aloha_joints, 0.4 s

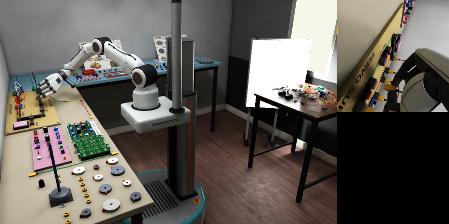R joints 63 61 62 -80 -99 15, 612 -522 927, 88 -14 -45, 15 99 0, 0, tips 25 52 153, 26 82 156, 9 64 88, -15 62 79, -32 60 72. Torso joints 529. Base. Camera 604 1379 1516, -41 -82 -39, -89 45 -2
[1.102, 1.063, 1.083, -1.390, -1.728, 0.255, 0.00, 0.025, 0.052, 0.153, 0.026, 0.082, 0.156, 0.009, 0.064, 0.088, -0.015, 0.062, 0.079, -0.032, 0.060, 0.072, 0.529, 0.000, 0.000, 0.000]

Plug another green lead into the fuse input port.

[1.104, 1.086, 1.083, -1.384, -1.717, 0.215, 0.00, 0.026, 0.061, 0.150, 0.028, 0.072, 0.151, 0.009, 0.064, 0.088, -0.015, 0.062, 0.079, -0.031, 0.060, 0.072, 0.529, 0.000, 0.000, 0.000]
